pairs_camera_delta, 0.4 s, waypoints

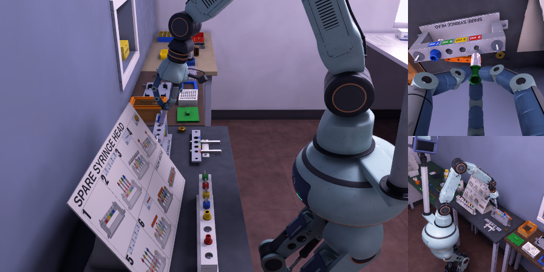R -119 -102 1071, -27 81 53, -61 28 -74, 11, tips 0 -14 146, 11 6 147, -12 6 147. Base. Camera 1452, 1 -87 -49

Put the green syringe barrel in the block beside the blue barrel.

position x=-33 y=-29 z=+65 rotation rx=-4.0 ry=+8.9 rz=-12.2 grip=-11 thumb thumb_x=+0 thumb_y=+9 thumb_z=-4 index index_x=-11 index_y=-5 index_z=-6 middle middle_x=+11 middle_y=-7 middle_z=-6 | base forward=+0 left=+0 turn_left=+0.0
